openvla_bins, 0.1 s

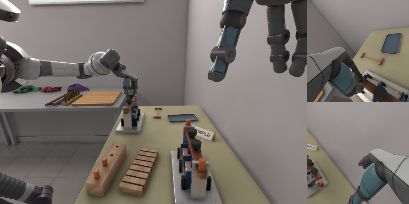R 153 -54 243, 2 95 32, 93 -14 35, 119, tips 21 -14 152, 30 130 154, 6 130 155. L -139 -47 1017, 2 94 33, -60 27 -75, 15, tips 21 -32 153, 23 -81 155, 9 -53 89. Base. Camera 461, -2 -95 -32

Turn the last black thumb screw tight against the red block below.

128 128 128 128 128 128 255 128 128 128 128 128 128 128 128 128 128 128 128 128 154 138 0 128 128 128 128 128 128 128 128 127 128 128 128
